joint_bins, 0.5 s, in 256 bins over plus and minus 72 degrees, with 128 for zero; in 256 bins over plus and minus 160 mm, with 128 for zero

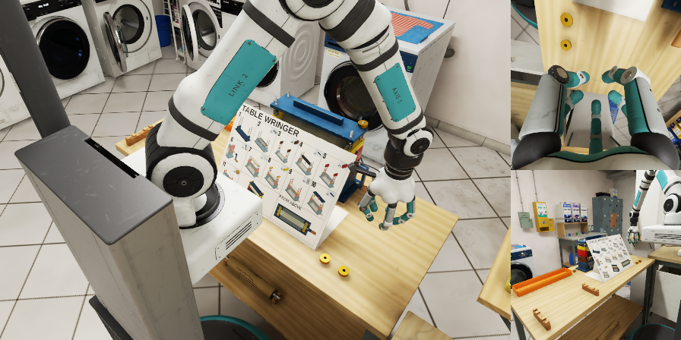R joints 35 30 117 1 33 7, 445 -265 180, 1 0 -100, 74 -67 0, 44, tips 0 -30 146, 28 -9 146, 18 24 146, -17 25 146, -29 -10 147. Torso joints 817. Base. Camera -221 -429 879, 56 50 -67, 66 -75 -1

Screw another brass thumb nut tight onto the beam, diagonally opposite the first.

135 143 144 128 97 43 71 128 128 128 128 128 128 128 128 128 128 127 128 128 128 128 128 128 128 128
